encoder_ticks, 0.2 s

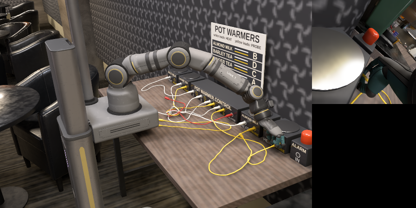R joints 39 66 3 60 -52 36 92, 506 -424 845, 10 0 -99, -1 -100 0, 2, tips 14 29 90, 15 49 93, 6 38 53. Torso joints 592. Base. Camera -292 -1229 1513, 34 85 -40, 91 -40 -7
2490,2804,2080,2730,1458,2461,3100,2,14,29,90,15,49,93,6,38,53,592,0,0,2048

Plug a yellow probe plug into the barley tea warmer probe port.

2489,2805,2080,2729,1459,2462,3101,4,14,26,90,15,50,92,6,38,53,592,0,0,2048
